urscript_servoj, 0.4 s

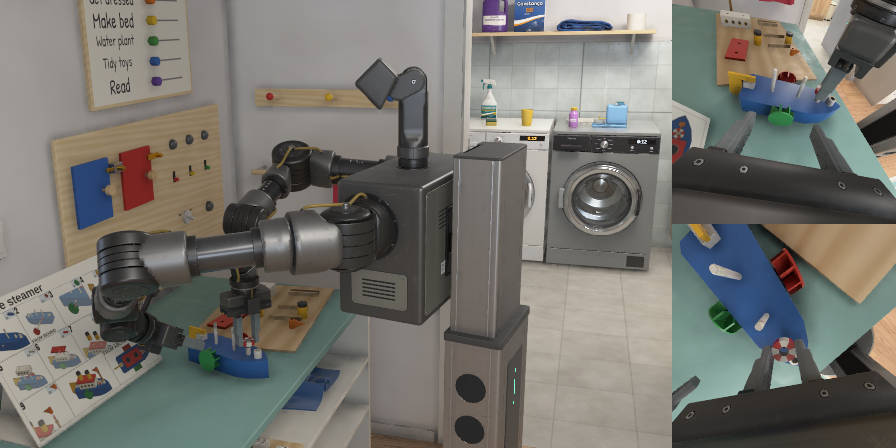R joints 97 -13 -112 89 -66 7 41, 436 73 84, 1 0 -100, -47 -88 0, 30. L joints 90 44 -126 89 -11 43 -125, 530 181 103, -13 -83 -54, -99 15 0, 76. Torso joints 637. Base. Camera -526 1385 792, 46 -85 -26, -88 -48 -2
servoj([1.7014, -0.2324, -1.9569, 1.5599, -1.1576, 0.1261, 0.7145]) # right
rq_move(185) # right
servoj([1.5734, 0.7609, -2.1927, 1.5472, -0.1871, 0.7584, -2.1793]) # left
rq_move(78) # left
set_torso([0.637])
set_base([0.000, 0.000, 0.0000])

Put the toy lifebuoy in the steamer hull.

servoj([1.6916, -0.2338, -1.9637, 1.5545, -1.1536, 0.1189, 0.7125]) # right
rq_move(254) # right
